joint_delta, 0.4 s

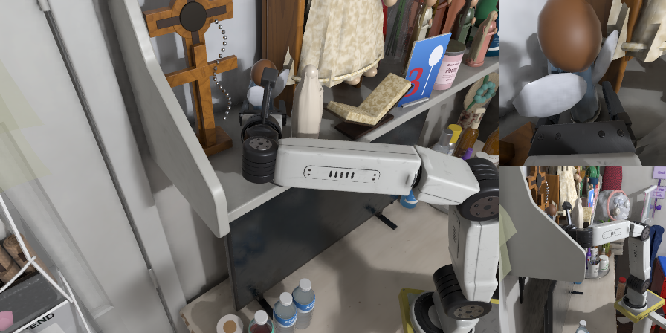R joints -5 10 76 98 -90 86, 548 -146 48, 10 -99 -14, -100 -10 0, 59. Camera 466 451 438, 14 -73 -67, -99 -16 -3

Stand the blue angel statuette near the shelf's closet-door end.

R498501493500497495441
